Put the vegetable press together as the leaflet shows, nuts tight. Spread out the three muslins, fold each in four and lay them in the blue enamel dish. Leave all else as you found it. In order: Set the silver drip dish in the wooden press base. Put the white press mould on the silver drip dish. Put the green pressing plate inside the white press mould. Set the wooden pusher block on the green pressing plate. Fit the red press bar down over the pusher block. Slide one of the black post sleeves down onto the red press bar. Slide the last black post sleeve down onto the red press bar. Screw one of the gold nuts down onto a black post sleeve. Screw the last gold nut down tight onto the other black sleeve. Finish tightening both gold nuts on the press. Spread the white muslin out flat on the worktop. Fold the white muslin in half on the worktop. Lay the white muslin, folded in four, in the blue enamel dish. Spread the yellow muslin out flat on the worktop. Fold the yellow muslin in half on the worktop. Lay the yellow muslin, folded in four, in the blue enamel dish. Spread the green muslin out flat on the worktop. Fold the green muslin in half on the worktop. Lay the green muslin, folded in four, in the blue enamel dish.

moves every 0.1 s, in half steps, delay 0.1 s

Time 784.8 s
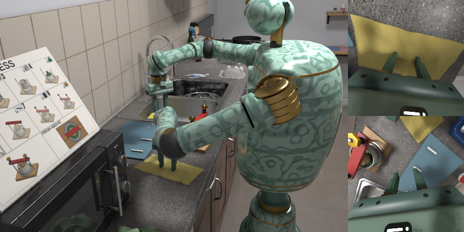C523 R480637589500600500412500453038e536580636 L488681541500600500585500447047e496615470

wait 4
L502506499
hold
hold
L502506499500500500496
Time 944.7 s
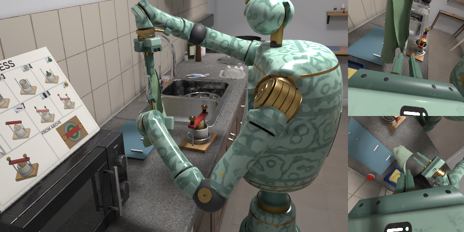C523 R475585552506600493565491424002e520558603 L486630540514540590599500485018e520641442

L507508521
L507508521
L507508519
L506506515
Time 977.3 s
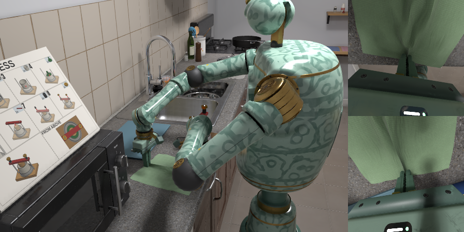C523 R466680547500600500451499413002e517601594 L518681521500600501548499587002e505629450

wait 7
R501500502 L500498500
R500492500 L499488498498498501500
R500478500500498500500 L499476498
R500468500500496500500 L500466500498498501500
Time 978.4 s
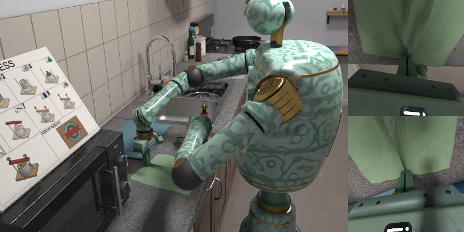C523 R466680547500600500451500413002e517601594 L518680521500600500548500588002e505628450

R500464500498496501500 L499462498498496501500
R498464501 L497464497496496501500
R498466499498498501500 L495466495496498501500
R497466495498498501500 L494466493496500501500
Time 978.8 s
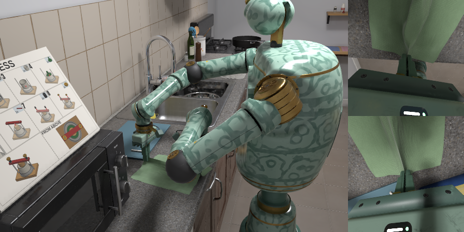C523 R465673547499600499453498412002e516597596 L517673520499600499546502589002e501622451

R493468489496500501500 L492468486494502502500
R490470484494502502500 L489470480494502502500
R487474481495504503500 L486474477494502502500
R487474481497504503500 L483478475497502503500e495482483
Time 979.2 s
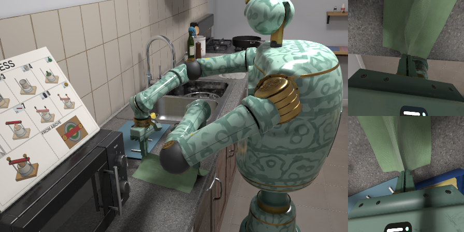C523 R464666545498600496453496412002e516593596 L515666518498600495547505588002e497615451

R486474479497502503500 L483478475497502503500e497484482
R486476479495502503500 L483478475497502503500
R484476479495502503500 L484476477494504502500
R485474481495502503500 L484476479494502502500
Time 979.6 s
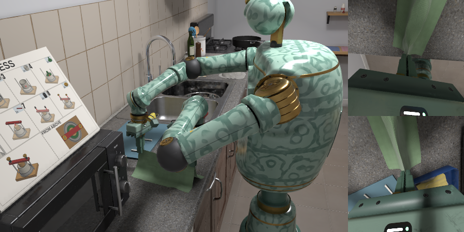C523 R461661541496600493451492413002e515591594 L511661512496600493548508587002e496611447

R485472481493502504500 L486472477493502504500
R487472481491500504500 L486472479491500506500
R489472480491500506500 L486470479489500507500
R489472482491500506500 L487472481489500505500
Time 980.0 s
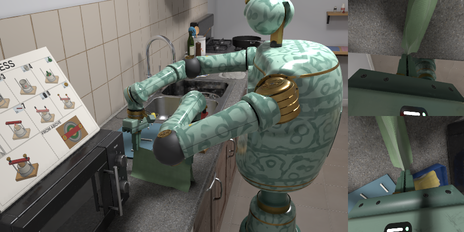C523 R458655537494599488451487414002e514590592 L508655508493599488549514586002e494603445

R490476484491500504500 L490476484491500504500
R493484489493500504500 L493482489
R497492495 L497490495496500501500
hold
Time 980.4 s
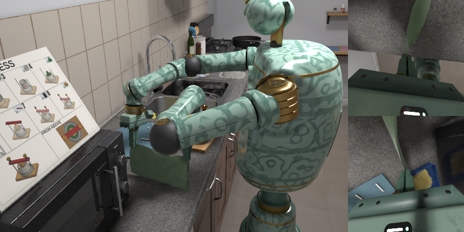C523 R455650533490598482451479415002e514588592 L506650504490598482548520585002e492596445

hold
hold
hold
hold
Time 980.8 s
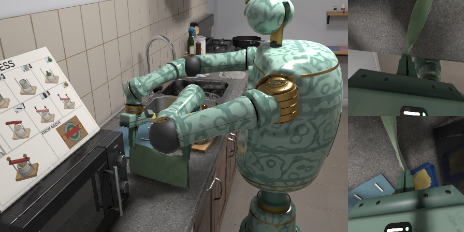C523 R455650533490598482451479415002e514588592 L506650504490598481548521585002e492595445

hold
hold
hold
hold
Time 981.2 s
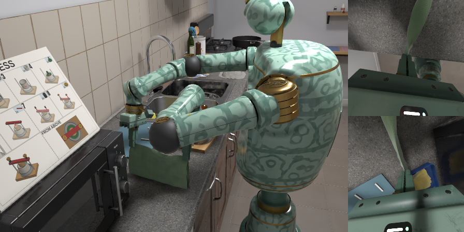C523 R455650533490598482451479415002e514588592 L506650504490598481548521585002e492595445

hold
hold
hold
hold
